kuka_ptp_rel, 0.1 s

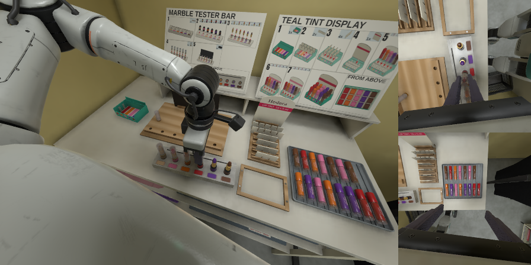R joints 124 58 -99 100 -68 107 -136, 420 -310 1131, 0 0 -100, 0 -100 0, 128. L joints 113 40 -114 126 -81 73 5, 346 145 938, 0 0 -100, -97 -23 0, 21. Torso joints 369. Base. Head 28 49. Camera 139 36 1335, 57 31 -76, 47 -88 0

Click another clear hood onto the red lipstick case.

L: PTP_REL {A1 0.01, A2 -0.03, A3 0.03, A4 0.25, A5 -0.05, A6 -0.02, A7 0.28}
L: GRIP(10.3)
